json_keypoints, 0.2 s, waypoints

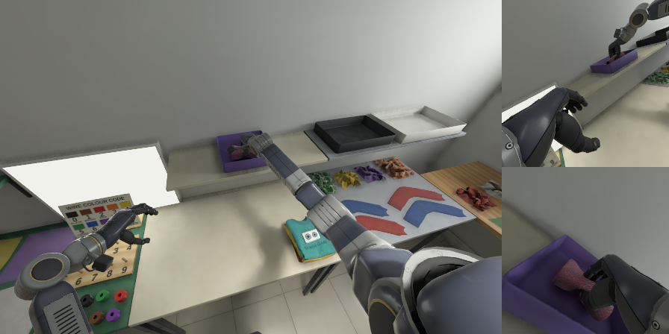R 772 -169 1189, 35 1 -94, 94 3 35, 7, tips 16 35 124, 20 57 125, 4 57 124, -12 52 122, -28 53 109. L 490 210 1177, 29 -42 -86, -86 28 -42, 67, tips 15 -6 125, 21 -88 126, 4 -88 125, -13 -88 122, -27 -89 109. Base. Head -15 42. Camera 115 -22 1704, 71 -19 -67, -26 -97 0
{"right": {"points": [730.9, -170.9, 1301.3, 759.6, -169.5, 1184.0, 785.2, -168.7, 1193.5], "thumb": [15.6, 34.8, 124.1], "index": [20.4, 56.8, 125.5], "middle": [4.0, 57.3, 124.2], "ring": [-12.1, 51.8, 121.6], "little": [-27.8, 52.9, 109.2]}, "left": {"points": [455.3, 260.1, 1280.7, 452.3, 222.2, 1158.8, 527.4, 197.5, 1195.9], "thumb": [15.3, -5.5, 124.6], "index": [21.2, -88.2, 125.9], "middle": [3.7, -87.6, 125.4], "ring": [-12.7, -88.2, 121.6], "little": [-27.1, -88.9, 109.3]}, "base": [0.0, 0.0, 0.000], "head": [-0.263, 0.735]}

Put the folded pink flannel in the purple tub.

{"right": {"points": [732.0, -170.7, 1302.5, 764.0, -169.2, 1186.4, 782.8, -168.6, 1193.3], "thumb": [16.6, 51.8, 118.6], "index": [20.4, 46.3, 122.0], "middle": [4.6, 53.4, 122.5], "ring": [-12.0, 51.2, 121.3], "little": [-27.7, 52.9, 109.2]}, "left": {"points": [455.3, 260.0, 1280.7, 452.5, 222.2, 1158.7, 527.5, 197.5, 1195.9], "thumb": [15.5, -6.0, 124.2], "middle": [4.0, -87.9, 124.7], "ring": [-12.6, -87.9, 121.6], "little": [-27.4, -89.5, 109.4]}, "base": [0.1, 0.0, 0.000], "head": [-0.261, 0.735]}
